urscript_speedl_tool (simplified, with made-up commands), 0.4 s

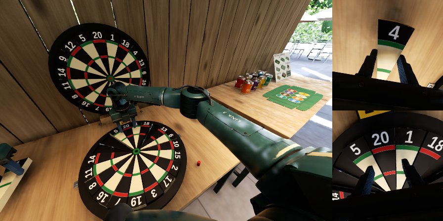R -197 403 410, -2 100 3, 86 0 51, 57. L -548 409 181, 0 100 0, 87 0 50, 42. Base. Camera 1274, 0 58 81, 100 0 0

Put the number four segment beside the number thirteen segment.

right: speedl(in_tool([-0.076, 0.198, -0.055, 0.01, -0.02, 0.02]), a=5)
right: rq_move(124)
left: speedl(in_tool([-0.006, 0.187, -0.099, -0.02, 0.03, 0.34]), a=5)
left: rq_move(172)
set_base([0.000, 0.000, 0.000])
